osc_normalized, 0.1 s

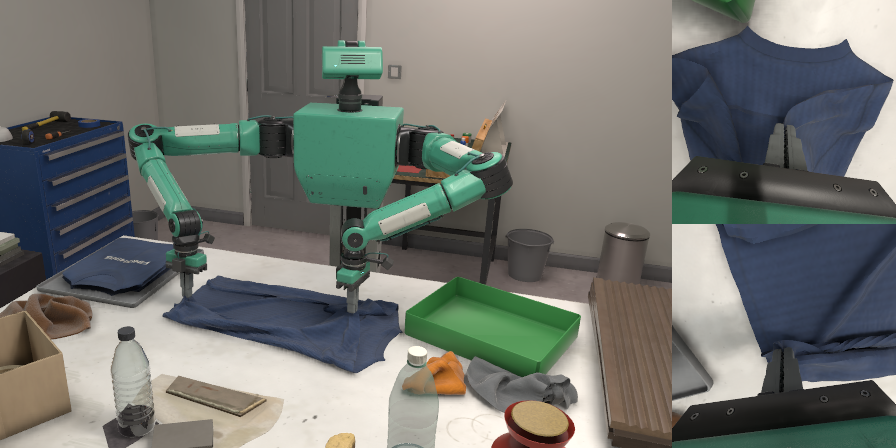R 503 -380 855, 8 -1 -100, 20 98 1, 2. L 528 113 886, 2 0 -100, 97 -25 2, 3. Base. Camera 2000 385 1687, -91 -20 -35, -22 98 2

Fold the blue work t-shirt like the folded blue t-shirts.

[-0.019, 0.005, -0.020, 0.000, 0.000, 0.000, 1.00, -0.048, 0.008, -0.048, -0.003, 0.006, 0.000, 1.00, 0.000, 0.000, 0.000]
